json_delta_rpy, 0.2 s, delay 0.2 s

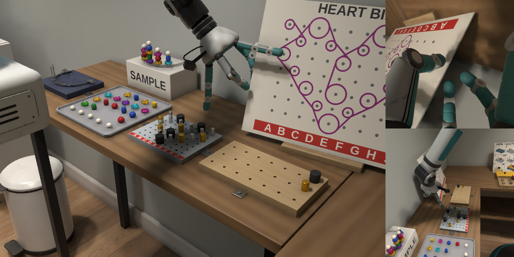R 701 -41 929, 23 -63 -74, 91 41 -7, 31, tips 0 -23 147, 110 -36 131, 14 19 147, -14 19 146, -113 -37 129. Base. Camera -46 -557 1280, 64 60 -47, 68 -73 -1

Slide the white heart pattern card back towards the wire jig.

{"arm": {"position": {"x": 2.4, "y": -9.7, "z": -0.1}}}
